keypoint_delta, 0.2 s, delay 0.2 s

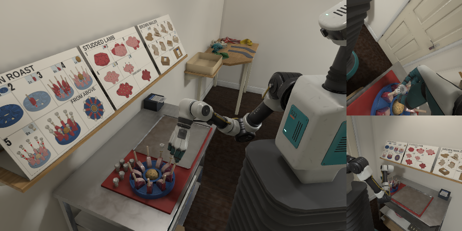R 38 690 734, -21 98 4, -15 1 -99, 12, tips 15 27 124, 16 63 125, 7 45 63, -10 43 56, -22 41 51. Base. Camera 884, 2 54 84, 100 -3 0

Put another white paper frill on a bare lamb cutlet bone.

R499504496497498496500499521t502510498i501490498m500500500r500500500l501499500 B500500500
